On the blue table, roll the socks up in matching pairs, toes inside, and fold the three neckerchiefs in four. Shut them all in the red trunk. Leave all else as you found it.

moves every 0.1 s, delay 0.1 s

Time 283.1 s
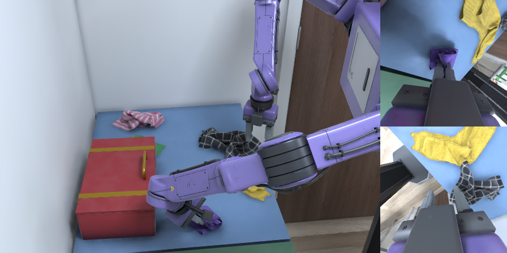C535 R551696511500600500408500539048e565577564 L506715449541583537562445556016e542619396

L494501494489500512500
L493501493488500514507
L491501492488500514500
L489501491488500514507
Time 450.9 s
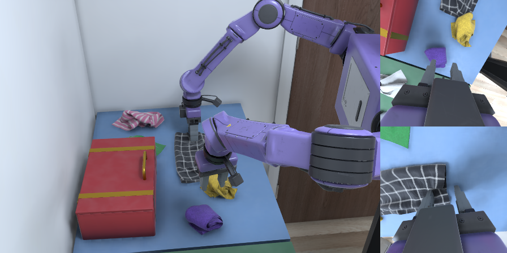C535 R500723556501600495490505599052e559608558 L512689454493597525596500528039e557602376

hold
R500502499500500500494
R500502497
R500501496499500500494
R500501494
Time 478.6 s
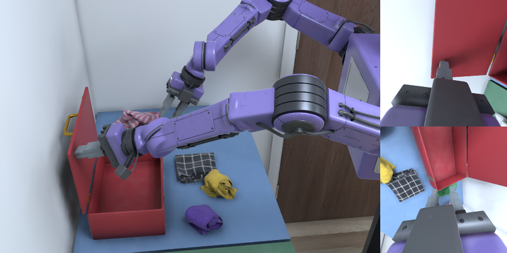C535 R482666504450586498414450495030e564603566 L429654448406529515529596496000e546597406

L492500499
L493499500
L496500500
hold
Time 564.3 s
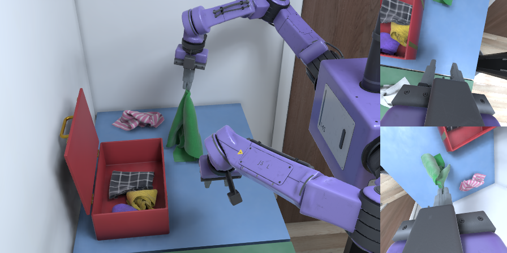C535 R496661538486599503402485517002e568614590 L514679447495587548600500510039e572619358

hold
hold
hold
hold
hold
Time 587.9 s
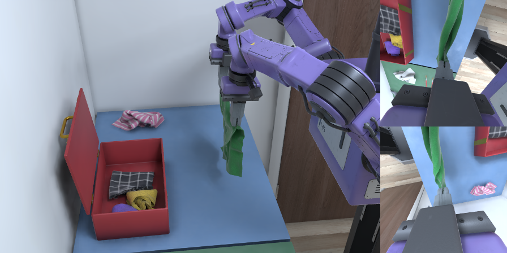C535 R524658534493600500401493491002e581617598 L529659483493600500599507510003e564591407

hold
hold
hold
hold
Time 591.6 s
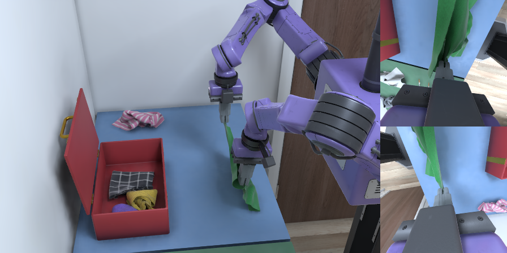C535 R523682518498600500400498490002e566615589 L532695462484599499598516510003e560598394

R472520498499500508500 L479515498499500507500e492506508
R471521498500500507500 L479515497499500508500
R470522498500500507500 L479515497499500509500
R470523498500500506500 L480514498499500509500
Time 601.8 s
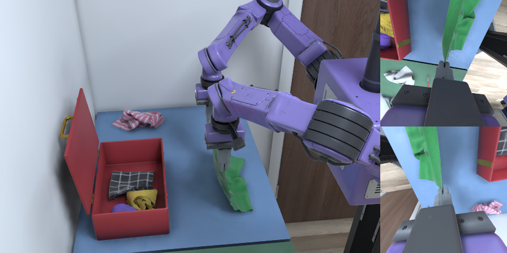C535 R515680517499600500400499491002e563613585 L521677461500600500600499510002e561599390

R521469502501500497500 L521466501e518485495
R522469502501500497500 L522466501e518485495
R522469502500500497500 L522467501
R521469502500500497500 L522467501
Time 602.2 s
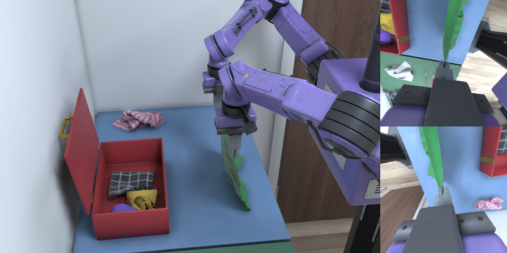C535 R522670517502600501400502491002e568609587 L528666461500600500600500510002e567594388

R521469502500500497500 L522467501
R520470502 L521468502
R515478502 L515477501
hold
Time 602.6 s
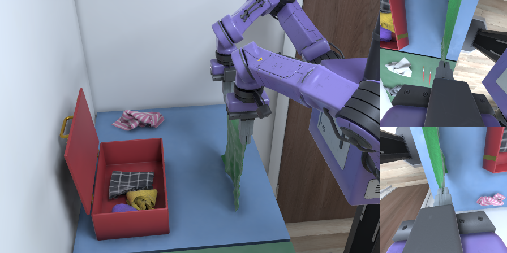C535 R529660518504600500400504491002e573606588 L534656461500600500600500510002e573590388

hold
hold
R500500500500499499500
hold
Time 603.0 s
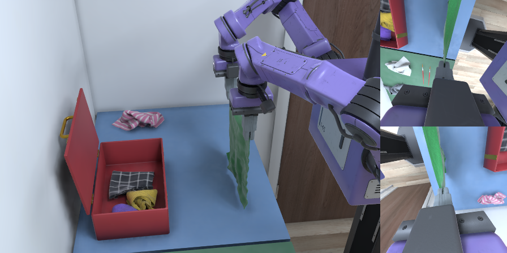C535 R529659518505600500401505491002e573606588 L535655461501600500600499510002e573590388

hold
R500500500
L500500500
hold
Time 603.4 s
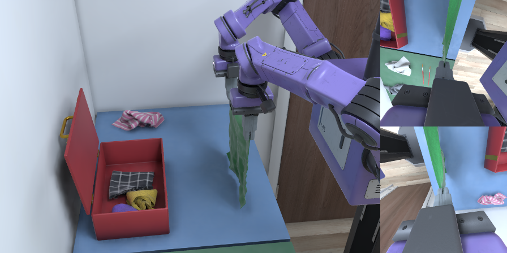C535 R529659518505600500401505490002e573606588 L535655461501600500600499510002e573590388

hold
hold
hold
hold
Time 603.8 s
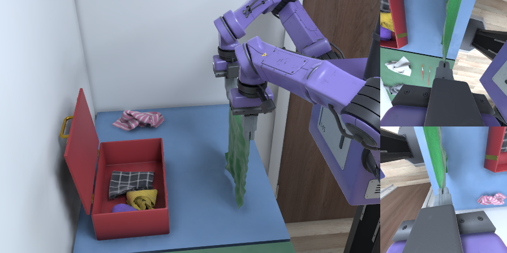C535 R529659518505600500401505490002e573606588 L535655461501600500600499510002e573590388

hold
hold
hold
hold
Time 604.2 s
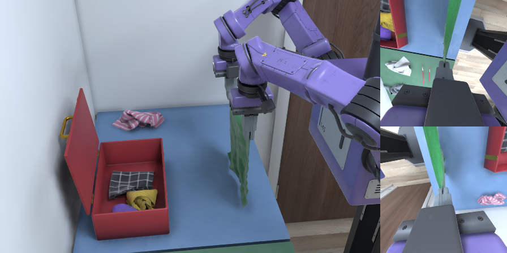C535 R529659518505600500401505490002e573606588 L535655461501600500600499510002e573590388

hold
hold
hold
hold
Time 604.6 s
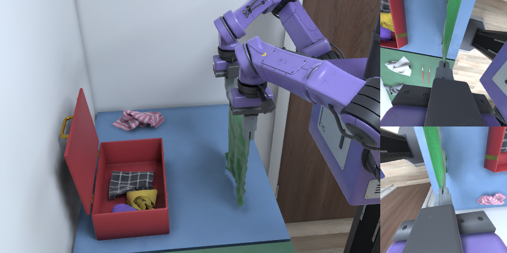C535 R529659518505600500401505490002e573606588 L535655461501600500600499510002e573590388

hold
hold
hold
hold
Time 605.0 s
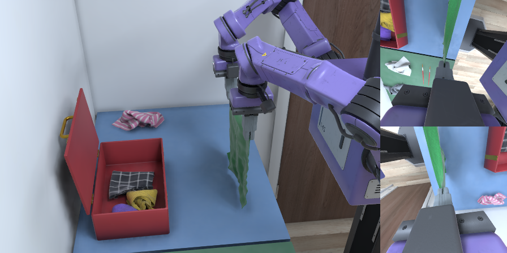C535 R529659518505600500401505490002e573606588 L535655461501600500600499510002e573590388

R492500499e494501497 L492500499
R484500499e490500494 L484500498500500499500
R477501498e486500491 L477501498500500497500
R474502498 L474502497
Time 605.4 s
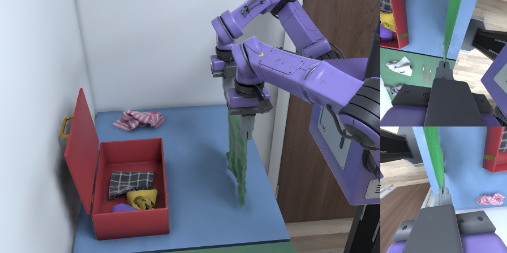C535 R526659518506600500401506490002e571606586 L531655461502600500600498509002e571591388

R474502498 L473502497500500497500
R474501498 L474501497500500497500
R473503498501500500500 L473503497e484511507
R471505497 L471505497500500498500
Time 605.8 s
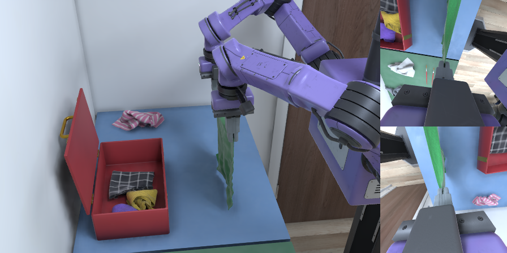C535 R517660517506600501401506490002e566605583 L523655460506600500599494509002e567593391

R469507497501500499500 L469507497
R470508497500500498500 L470508497500500498500
R480511498500500497500 L480512498501500497500
R492515499500500496500 L492515499501500496500
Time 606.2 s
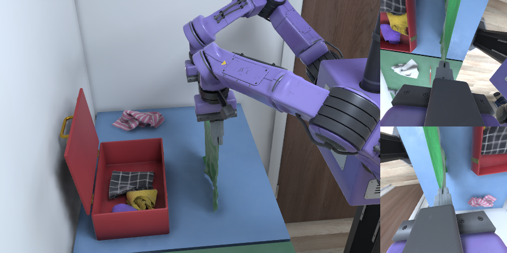C535 R508662516508600501401508490002e561605578 L514658459508600500599492509002e562597394

R502518500500500495500 L502518500501500495500
R507519500501500495500e493509501 L507519500501500495500
R512520501501500494500e495509504 L512520501500500495500
R516521502501500495500 L516521501500500495500
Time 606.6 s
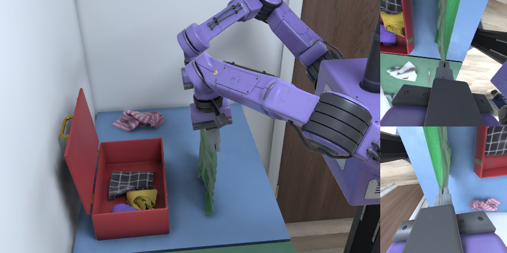C535 R509668516513599502401514490002e558608577 L515664459514599501599486509002e559599394

R520521502500500495500 L520520502500499495500
R522520502500500495500 L522520502501500495500
R523520502500500495500 L523520502501500495500e497507493
R523520502501500495500 L523520502501500495500e496508493
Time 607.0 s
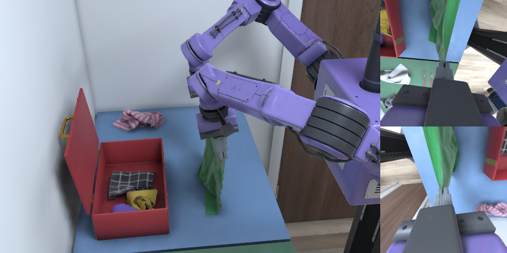C535 R516675517519598502402519490002e559610580 L521670460519598502598481509002e559600392

R522520502501500495500 L522520502500500495500
R522520503501500495500 L522520502500500495500
R522520503500500496500 L522520502500500496500
R521521503500500497500 L522521502501500497500
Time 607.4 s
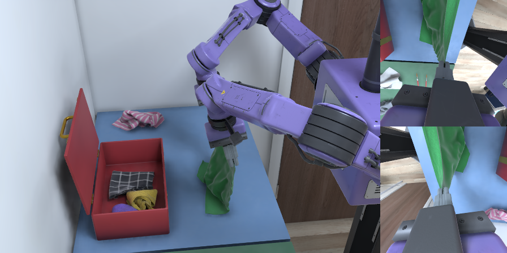C535 R523681518524597503403524491002e559612582 L528677461524597502597476509002e558602390

R521521502500500498500 L521521502501500498500
R521521501500500498500 L521521502500500498500
R521521502 L520520502500500498500
R520521502500500498500 L520520502500500498500
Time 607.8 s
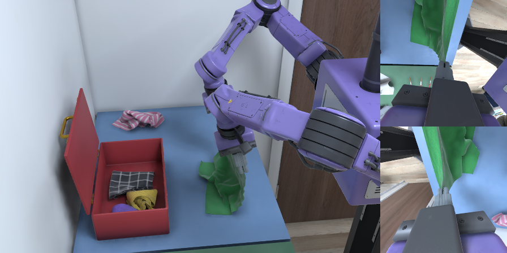C535 R529688518526597503404526491002e560615585 L535684461526597502596474509002e557604390

R520521502e502511508 L520521502
R519519502500500498500e501511507 L520520502500500498500
R514514501 L515515501
hold
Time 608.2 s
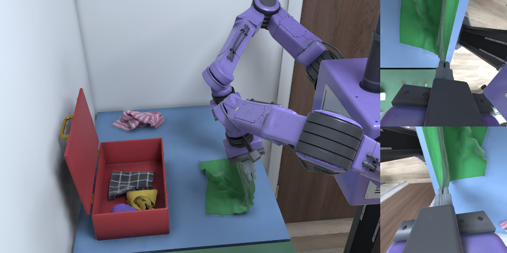C535 R535694519527596503404528491002e561618587 L541690462528596502596472509002e556605390

R503503500
hold
hold
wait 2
R496504500501500499500 L494504499500500499500
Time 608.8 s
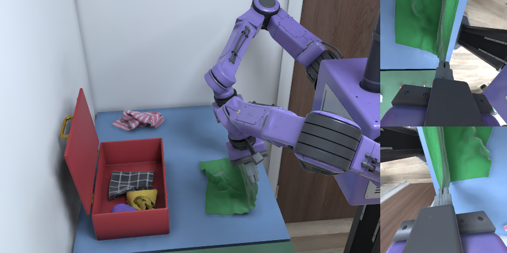C535 R536695519528596503404528491002e561618587 L542691462528596502596472509002e556605390

R492508500501500498500 L488509498501500498500
R488511499501500497500 L483513498501500497500e489515501
R485512499500500497500 L481514498501500497500e489516502
R484512498500500497500 L480514498500500497500e489516504
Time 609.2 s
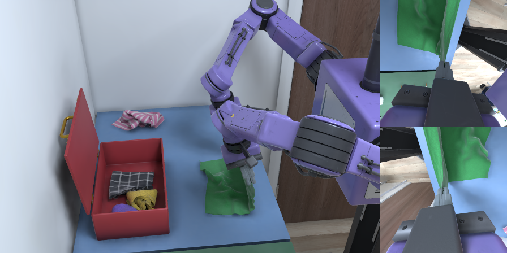C535 R534698519530595504405530491002e559618586 L538693462530595503595470509002e554607390

R484512498500500497500 L481514498e490515505
R484512498 L480515498500500498500
R483512498500500497500 L480515498
R483513498 L479516497500500498500
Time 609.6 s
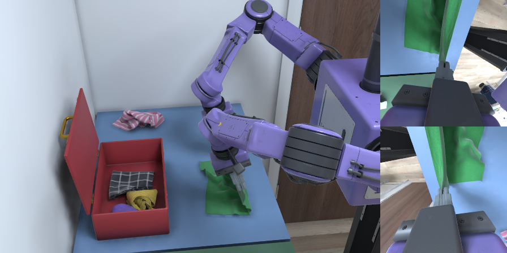C535 R528702518533594504406534491002e553620581 L531699461533594503594467509002e550614392

R483513499500500497500 L479516498500500498500
R483515499501500497500 L480517498500499498500
R484517499501500496500 L480520499500500498500
R484519498501500496500 L480522499500500497500
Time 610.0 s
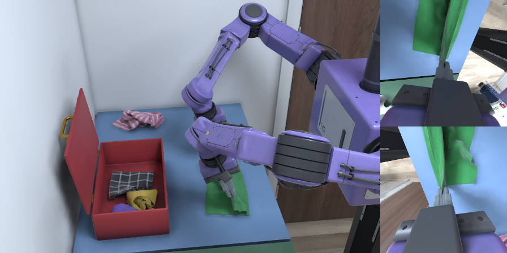C535 R522707518537593504408537491002e549622577 L525704461535594503593465509002e547618395

R484519498500500496500 L480523499501500497500
R484520498500500496500 L480523499501500497500
R485519499500500496500 L481522500501500498500
R488519499 L484522500500500498500
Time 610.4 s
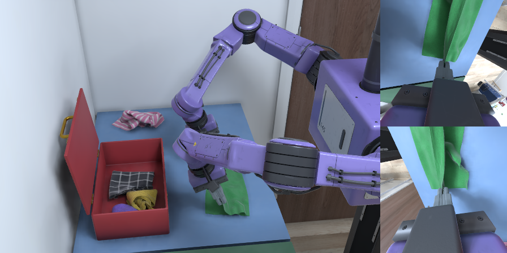C535 R517713517542591504410542491002e544626572 L518711460539592504592461509002e544625398

R490518499500500497500e490515491 L487522500500500498500
R491518499500500497500 L489522500
R492516499500500497500 L490520501500500499500
R495512499 L492514501
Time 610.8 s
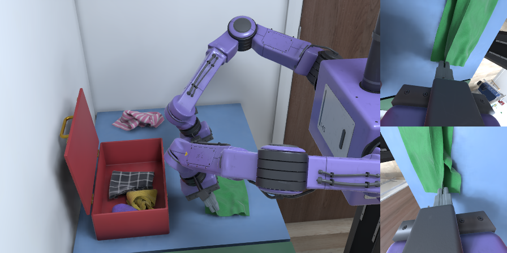C535 R514719517545589504411545491002e541631569 L514718460541591504591459509002e541631402

hold
L499503500
hold
hold
